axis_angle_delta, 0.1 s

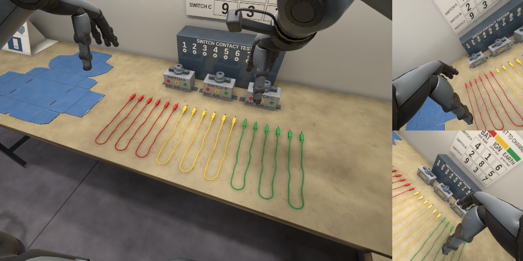R 500 -69 1075, 0 0 -100, 100 0 0, 96, tips 17 -13 122, 29 106 124, 6 107 125, -18 107 121. L 523 307 1104, 0 0 -100, -100 0 0, 96, tips 17 13 122, 29 -106 123, 6 -107 125, -18 -107 121. Base. Head 9 49. Camera 127 12 1318, 65 10 -76, 15 -99 0

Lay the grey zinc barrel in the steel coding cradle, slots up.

right position: 0.0 0.0 0.0; rotation: 0.83 -0.31 0.47 0.1
left position: 0.0 0.0 0.0; rotation: 0.62 -0.79 0.01 0.1
base: -1.3 0.1 -4.7
